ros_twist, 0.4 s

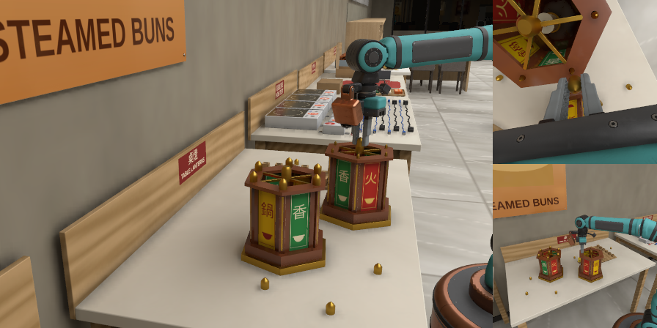R 549 298 253, 0 1 -100, -93 37 1, 18. Camera 417 1602 580, 32 -90 -29, -94 -33 0

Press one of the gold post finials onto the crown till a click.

twist: {linear: {x: 0.002, y: 0.000, z: -0.018}, angular: {x: 0.00, y: 0.00, z: 0.00}}
gripper: {position: 0.000}
